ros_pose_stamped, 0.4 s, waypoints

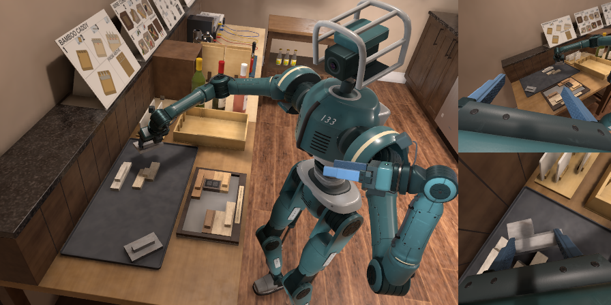R 574 -450 111, 14 -52 -84, -97 -25 0, 73. L 288 292 496, 63 -74 -24, -75 -50 -43, 110. Base. Camera 778 726 982, -35 -71 -61, -92 39 8
right_pose: {position: {x: 0.5742, y: -0.4496, z: 0.1111}, orientation: {x: 0.759, y: -0.586, z: 0.224, w: 0.172}}
right_gripper: {position: 0.0726}
left_pose: {position: {x: 0.2880, y: 0.2919, z: 0.4964}, orientation: {x: 0.619, y: -0.485, z: 0.605, w: 0.124}}
left_gripper: {position: 0.1100}
base: {forward: 0.0000, left: 0.0000, turn_left: 0.000}

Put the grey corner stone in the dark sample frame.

right_pose: {position: {x: 0.5419, y: -0.2861, z: 0.1157}, orientation: {x: 0.842, y: -0.458, z: 0.250, w: 0.137}}
right_gripper: {position: 0.0583}
left_pose: {position: {x: 0.2880, y: 0.2921, z: 0.4963}, orientation: {x: 0.619, y: -0.485, z: 0.605, w: 0.124}}
